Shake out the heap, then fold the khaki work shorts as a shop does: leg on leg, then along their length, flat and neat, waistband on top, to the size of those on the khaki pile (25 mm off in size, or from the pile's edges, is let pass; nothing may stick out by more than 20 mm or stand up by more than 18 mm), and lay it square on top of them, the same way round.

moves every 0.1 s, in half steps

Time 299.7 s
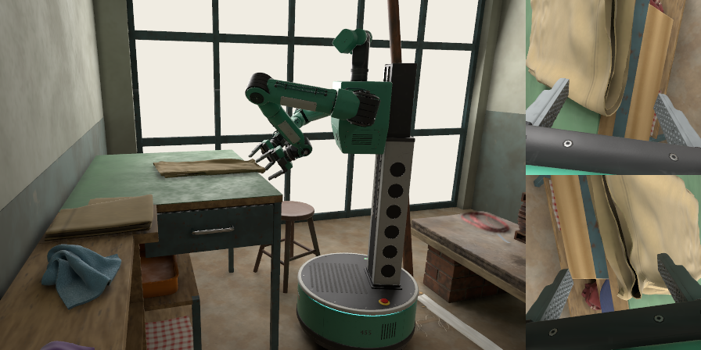C514 R491604714436554446445418485095e562555828 L500605685417554511555582515095e498511633

R482500493 L486500493
R482500493e481494491 L480500493
R480502493 L476500492
R480500493 L477502490
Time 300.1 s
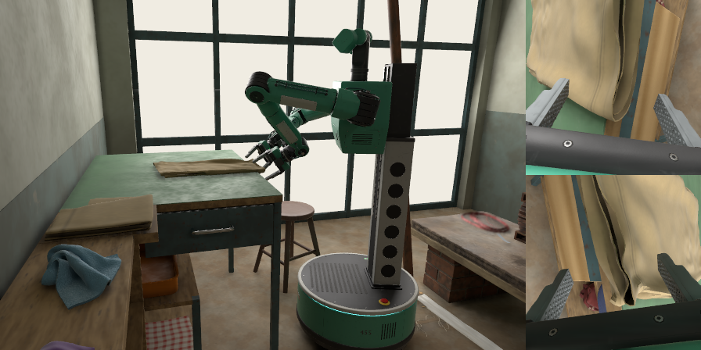C514 R486604713435554446445418485095e558554826 L496605684417554511555582515095e498509630

R482500495 L479502491
R484498495 L481500491
R490498495 L484500495
R494500496502500500477 L490500495502502500477
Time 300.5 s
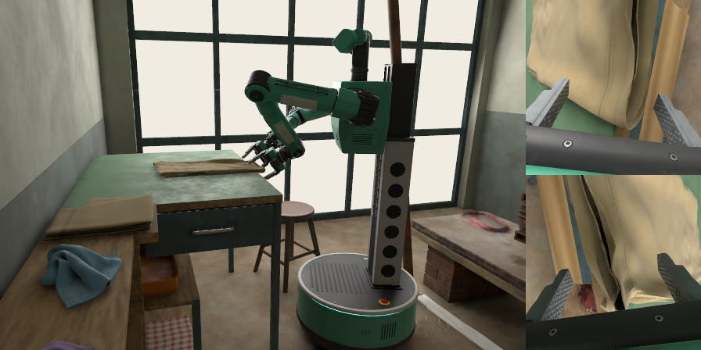C514 R483605712436554446445418485095e556554825 L491606682417554511555582515095e498508627

R498498498 L498496498
R502494500 L502494498500500500500e502492502
R506490500 L506492500e502490506
R508488501 L508490501
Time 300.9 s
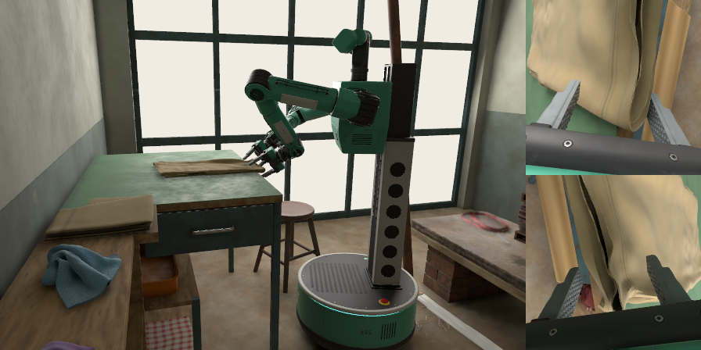C514 R483604712436554446445418484072e555553825 L491605682417554512555582515072e498507627

R508488501 L510488501
R508488499500500500476 L508488501500500500476
R510488499 L508488501
R508488501 L508488499
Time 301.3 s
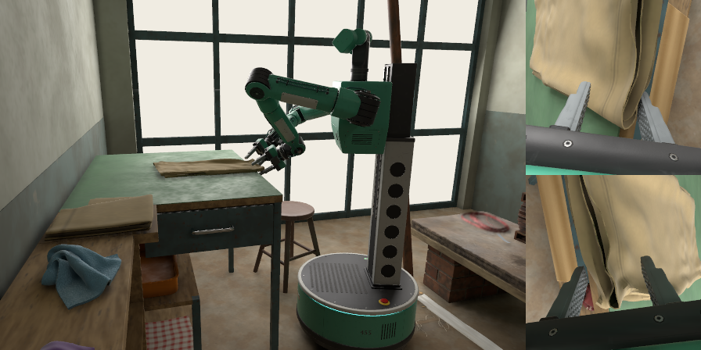C514 R484602713436554446445418484049e556552826 L492603683417554512555582515048e499506627

R508488501 L508490499
R508490501 L508490501
R506492498 L506490500
R504492498 L504492500
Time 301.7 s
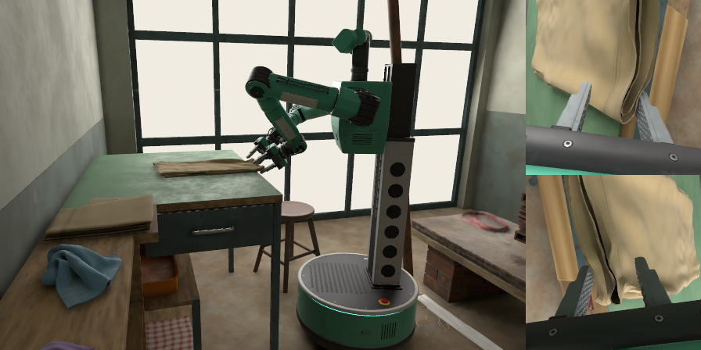C514 R486600713436554446444418484048e557551826 L494601683417554512556582515048e499505627

hold
L502498498
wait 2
L502498498
hold
R500500500
hold
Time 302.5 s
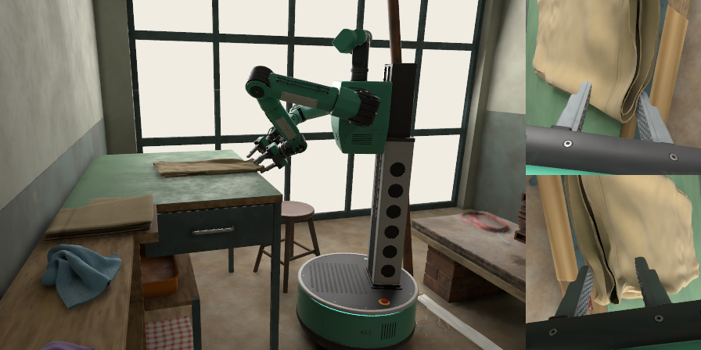C514 R486600713436554446444418484048e557551827 L494601683417554512555582515048e499504627

hold
hold
R502498498500500502522 L502496498502500500484
R502500500 L504494498
